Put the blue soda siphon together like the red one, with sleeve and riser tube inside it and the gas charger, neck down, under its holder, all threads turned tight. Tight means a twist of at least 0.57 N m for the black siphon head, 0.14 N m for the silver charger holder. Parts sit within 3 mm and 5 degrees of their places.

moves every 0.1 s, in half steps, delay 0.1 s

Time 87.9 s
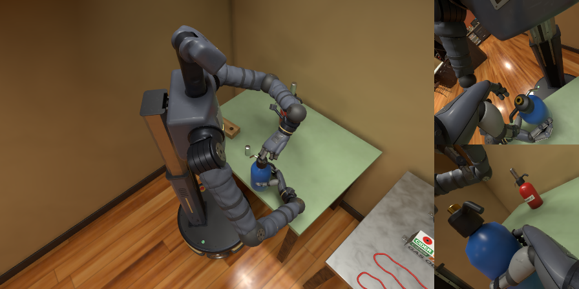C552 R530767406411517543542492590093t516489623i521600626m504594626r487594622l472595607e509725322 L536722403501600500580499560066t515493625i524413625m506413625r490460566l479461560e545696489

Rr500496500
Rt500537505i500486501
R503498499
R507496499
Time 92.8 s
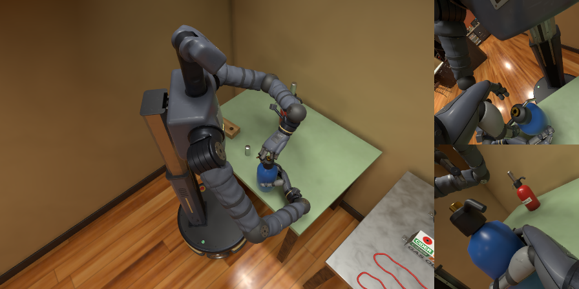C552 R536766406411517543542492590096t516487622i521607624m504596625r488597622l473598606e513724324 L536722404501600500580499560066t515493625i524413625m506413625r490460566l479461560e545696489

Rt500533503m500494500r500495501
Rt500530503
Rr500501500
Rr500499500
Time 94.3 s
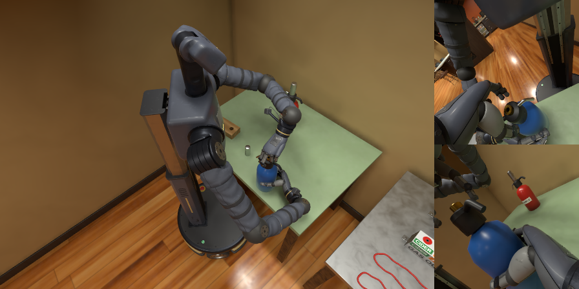C552 R536767405411517543542492590096t516491623i521608623m504597625r487596622l473597606e513724324 L536730405500600500571500571066t515493625i524413625m506413625r490460566l479461560e542700494

L500524500i500505500m500505500
Ri499487504m501492500 L500516500t500496500i500505500m500505500
L500508500t500496500i500505500m500505500
Lt500496500i500505500m500505500
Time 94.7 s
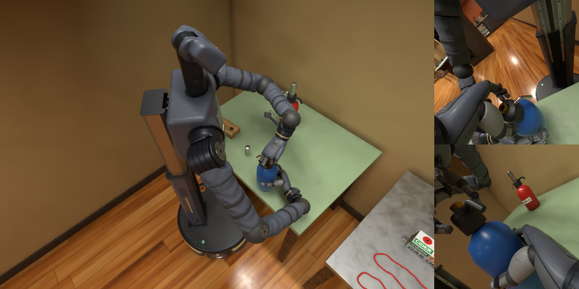C552 R536767405411517543542492590096t516492623i521608623m504597625r487596622l473597606e513724324 L536735404500600500570500571057t515489625i524418625m506418625r490460566l479461560e540703494

Lt500496500i500505500m500505500
Lt500496500i500505500m500505500
Lt500496500i500505500m500505500
L500498500500504500500t500501500i500505500m500505500
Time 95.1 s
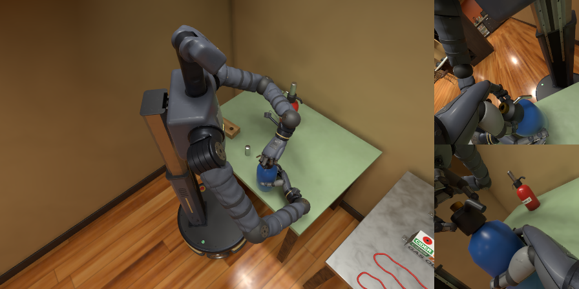C552 R536767405411517543542492590096t516492623i521608623m504598625r487597622l473597606e513724324 L536735405500600500570500571046t515485625i524424625m506424625r490460566l479461560e540703495

Rt498529502i500488504r501497501 L500498500500520500500i500500499m500502500
L500500500501536498500t500488498i499505499m500505498r500500499l500500499
Rm500491501r500496501 L500500500501538498500t501475496i499511498m500510497r500500497l501500497
L500500500500532500500t502468492i499517497m500514495
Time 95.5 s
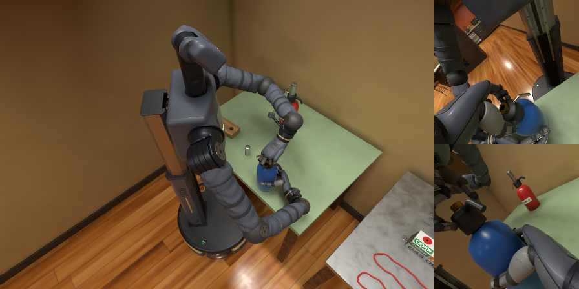C552 R536767405411517543542492590096t516492623i521608623m504598625r488597622l473597606e513724324 L536735404501600500581499558043t516484624i523425625m506427625r490460566l478461559e541702491

R500500500 L499500502499520502500i499517496r500500497l501499497
L498500504500508500500t498469491i498519496m501515495r500500497l501500497
Lt496469491r500500497l500500498
Lt495469491r500500497l500500498
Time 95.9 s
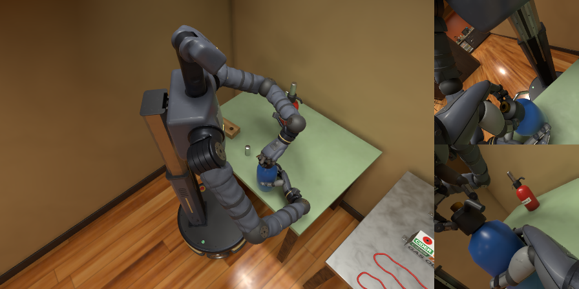C552 R536766405412517544543492590096t516492624i521608623m504598626r487597622l473597606e513724324 L536735404500600500587500549041t520483624i523425625m505428625r490460562l479461555e543701488

hold
Lt495469491r500499497l500499498
Rt496529501i500489503r501496500 L499500502500504500500
L499500502500514500500t494469491l500499498
L497500501500524500500m501514495r499499498
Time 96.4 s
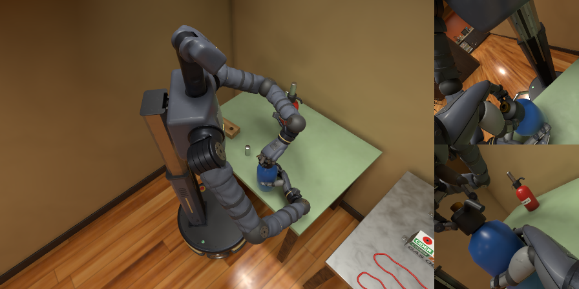C552 R536766405412517544543492590096t516493624i521610623m504598626r488597622l473597606e512724324 L536735404500600500588500548041t520483624i523425625m505428625r490459558l479460553e543701488

L498500499500526500500
L499500502500526500500t491469491i499519496m501513496r500499499l500499499
L499500502500518500500t488469491r500498499
hold
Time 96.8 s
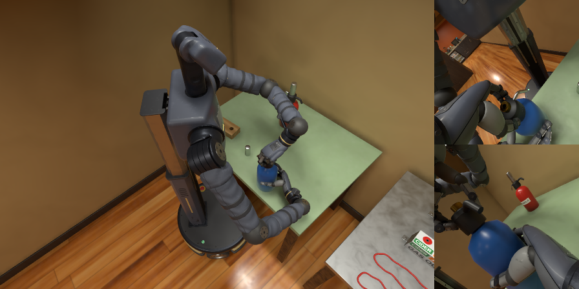C552 R536766405412517545544492589096t517493624i521610622m504598626r488597622l473597606e512724324 L536735404501600500594500533041t523483624i523425626m505429625r490458556l478459551e544700484

Lt487469491
Lt486468491
hold
Rt495528501i500489504m501489500r500494501 Lt485468490
Lt493476494i500514497m501510497
L499500502500504500500t496492499i500505499m500503499
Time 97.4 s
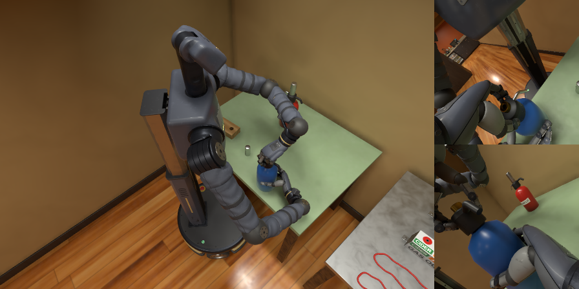C552 R536766405412517545544492589096t517493624i521610623m504599626r488597622l473597606e512724323 L536735404500600500595500533041t521483624i523425626m505429625r490457556l478458551e544699484

L499500502500502500500t500501500i500499500m500499500
Lt499502500i499498500m500498500
Lt499503500i500497500m501497500
Lt499504500i500496500m500496500
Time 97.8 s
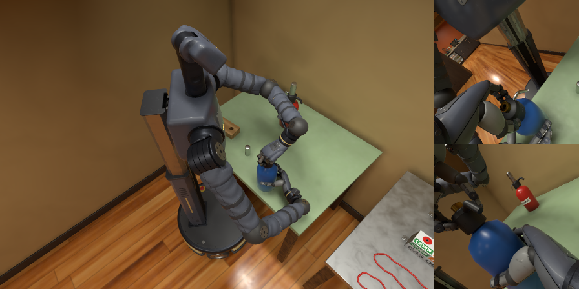C552 R536767405412517544544492590095t516494624i521610623m504599626r488598622l473597606e512724324 L536735404500600500594500533045t523485624i523423626m505427625r490457556l478458551e544700484

Lt497506500i500493500m501490500r500502504l500502504
L498500499t495504500i500495500l500501503
Lt495502500m501495500r500502507l501502506
L498498499t496500500r500500504
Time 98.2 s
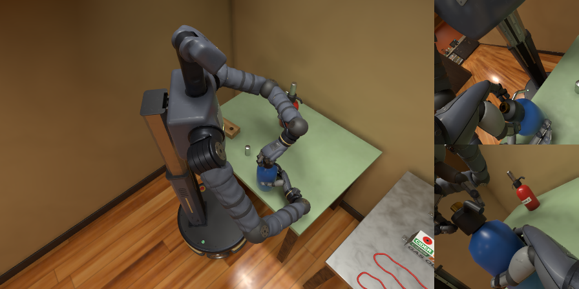C552 R536767405411517543542492590095t515494624i521610623m504599626r488598622l473597606e513724324 L536735405500600500595500532058t519490625i523417626m506418625r490459559l478460553e544700484

L500490500t498499500r500500504l500500503
L499480502l500500502e508486502
L494470511502498501500t499499500r500500502
L488462523504494502500t499496500i500504500m500504500r500501502l501500502
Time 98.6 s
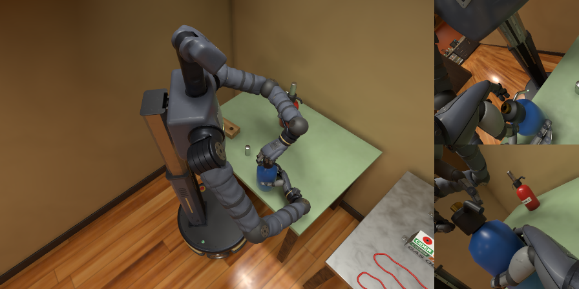C552 R536767405411517543542492590095t515494624i521610623m504599626r488598622l473597606e513724324 L536733405500600500595500532059t516490625i523417626m506417625r490459564l478461558e545698484

L476462544505490503500t499488500i500511500m500512500
L465468565508488502500i500511500m500512500
L456478581510486503500t500497500i500501500m500501500
L452486588511484506500t501488498i500506499m500505499r500500498l500500498
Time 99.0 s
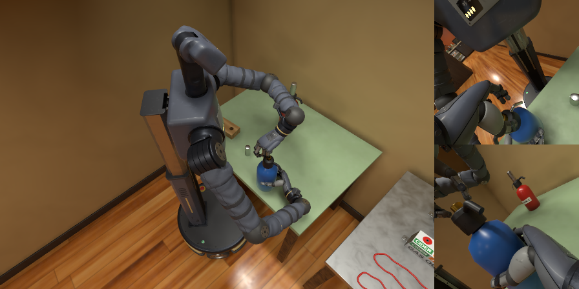C552 R536767405411517543542492590095t515494624i521610623m504599626r488598622l473597606e513724324 L531725413499600503593500538040t515481625i523426626m506427625r490460566l479461560e544696492

L451490590511482506500t500499500i500502500m500501500r500499500l500501500
L451494590512482507500t501490498i500508499m500508498r500500499l500500499
L450498591511484508500t500502500i501500500m501500500r500500501l500500501e454490593
L450502591510484507500i501500500
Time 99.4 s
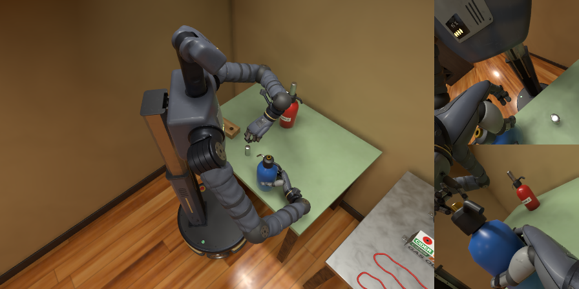C552 R536767405411517543542492590095t515494624i521610623m504599626r488598622l473597606e513724324 L521723433495599511587499549030t515475624i523430625m506430625r490460565l479461559e537696511

Rm500487500 L451508590510482507500i500498500m500498501
L451510590511482508500t500502501
L451514590511484508500
L451520590510484507500
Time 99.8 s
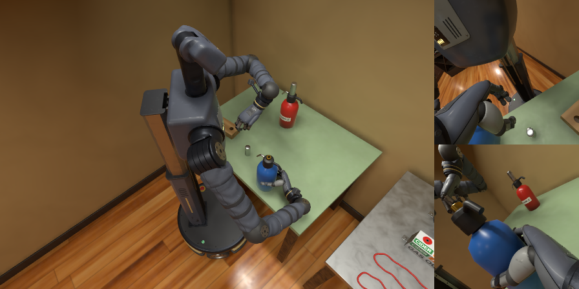C552 R536767405411517543542492590095t515494624i521610623m504599626r488598622l473597606e513724324 L510724453488598516580500560032t515476624i524430625m506430625r490460566l479461560e523694531

L452524588510482507500
L455528587510482507500
L455534587510484507500
L456538585509484509500
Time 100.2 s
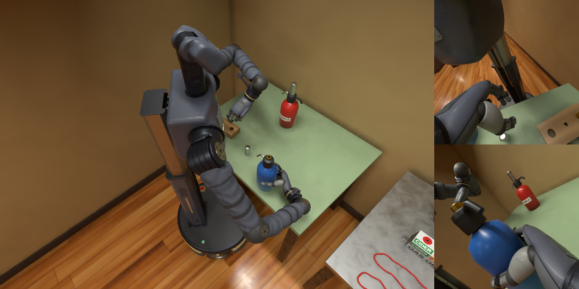C552 R536767405411517543542492590095t515494624i521610623m504599626r488598622l473597606e513724324 L500729472480596521572500570032t515477625i524429625m506430625r490460566l479461560e501687549

L457542583509484509500
Rt498527502i501490504 L459548580509482509500
L460554578509482509500
L462560575507484508500
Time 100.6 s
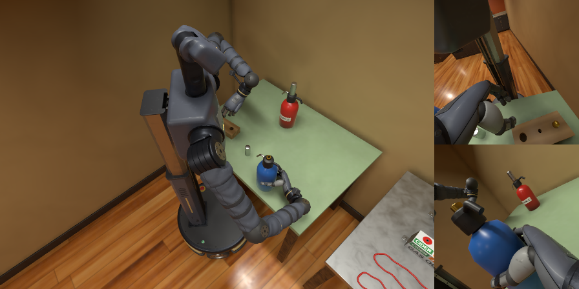C552 R536767405411517543542492590096t515494624i521610623m504599626r488598622l473597606e513724324 L490738490471593523562500578032t515477625i524429625m506430625r490460566l479461560e480674558

L463566571507484508500
L465568568506482510500
L468570562506484510500
L472568555507486508500
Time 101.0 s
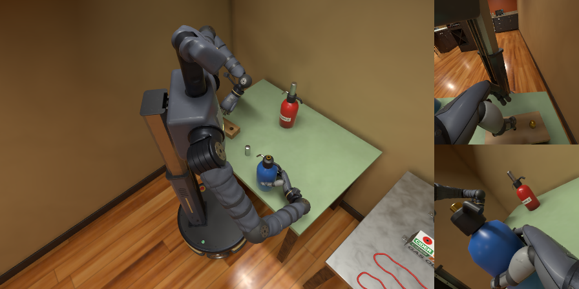C552 R536767405411517543542492590096t515493624i521609623m504599626r488597622l473597606e513724324 L482752505461589523552500586032t515477625i524429625m506430625r490460566l479461560e471666559

L481552540504488505500
L488534526503492504500
L493516512
hold
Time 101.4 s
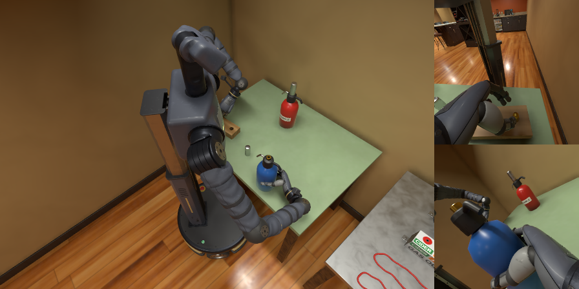C552 R536767406411517543542492590096t515493624i521609623m504599626r488597622l473597606e513724324 L477763515455586522544500590032t515477625i524429625m506430625r490460566l479461560e471667559

Rt499529501m500489500
L499500497
hold
L498508499
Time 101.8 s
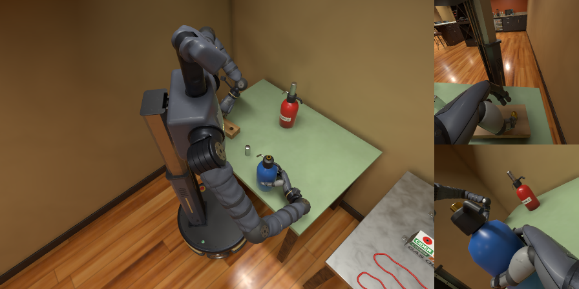C552 R536767405411517543542492590095t516494624i521609623m504599626r488597622l473597606e513724324 L477764515454586523544500590032t515477625i524429625m506430625r490460566l479461560e471668559

L497518501
L494530503
L491536504
L489538503
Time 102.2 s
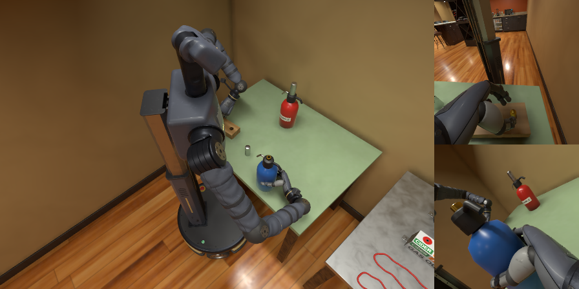C552 R536767405411517543542492590095t516494624i521610623m504599626r488598622l473597606e513724324 L476769516454586523544500590032t515477625i524429625m506430625r490460566l479461560e472670558

L490536501t500495500i500503500m500504500
L494528503t500494500i500504500m500505500
L496518503t500494500m500505500
L497508501t500495500i500504500m500505500
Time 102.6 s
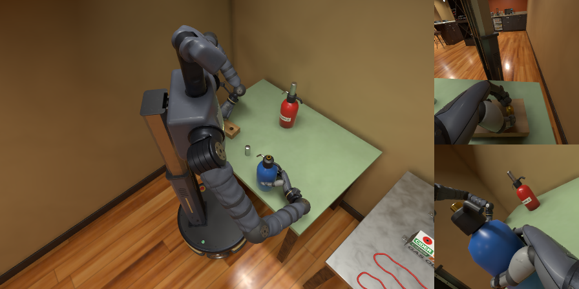C552 R536767405411517543542492590095t516494624i521610623m504599626r488598622l473597606e513724324 L474776516454586523544500590024t515472625i524433625m506434625r490460566l479461560e473674558

Lt500496500i500504500m500505500
Lt500495500i500504500m500505500
Lt500495500i500504500m500505500
Lt500500499i500504500m500505500
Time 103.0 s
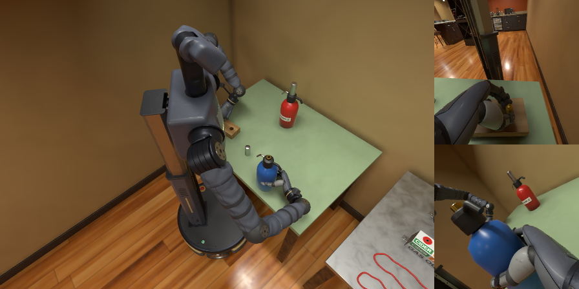C552 R536767405411517543542492590095t516494624i521610623m504599626r488598622l473597606e513724324 L474776516454586523544500590014t515468625i524437625m506439625r490460566l479461560e473675558

Lt500501499i500504500m500500499
Lt500494499i500500499m500502499
Lt501488498i500500499m500503499r500500499l500500499
Lt501487497i499501499m500504499r500500497l501500497
